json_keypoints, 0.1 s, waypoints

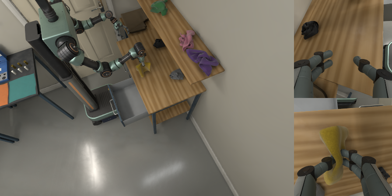R 549 -188 948, 6 19 -98, 2 98 19, 5, tips 0 -19 144, 12 2 145, -12 3 146. L 522 223 921, 38 -55 -74, -92 -19 -33, 44, tips 0 31 145, 12 -30 147, -12 -30 146. Base. Camera 321 -1107 2148, 11 43 -90, 93 -36 -6
{"right": {"points": [541.0, -210.7, 1066.0, 548.5, -200.1, 946.1, 549.0, -176.0, 950.8], "thumb": [0.0, -19.3, 144.2], "index": [11.5, 1.9, 145.5], "middle": [-11.5, 2.8, 146.2]}, "left": {"points": [476.4, 288.9, 1010.4, 492.6, 216.7, 910.6, 552.0, 229.0, 932.1], "thumb": [0.0, 31.2, 145.3], "index": [11.5, -30.2, 146.6], "middle": [-11.5, -30.2, 146.3]}, "base": [0.0, 0.0, 0.000]}

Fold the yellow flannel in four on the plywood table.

{"right": {"points": [499.9, -241.3, 1067.7, 507.4, -224.1, 948.7, 507.7, -204.6, 953.3], "thumb": [0.0, -0.2, 136.3], "index": [11.5, -13.1, 137.4], "middle": [-11.5, -13.1, 137.7]}, "left": {"points": [476.7, 289.2, 1010.1, 492.2, 216.3, 910.6, 552.4, 228.8, 932.1], "thumb": [0.0, 31.3, 145.3], "index": [11.5, -30.3, 146.5], "middle": [-11.5, -30.7, 146.3]}, "base": [-0.1, 0.0, 0.000]}
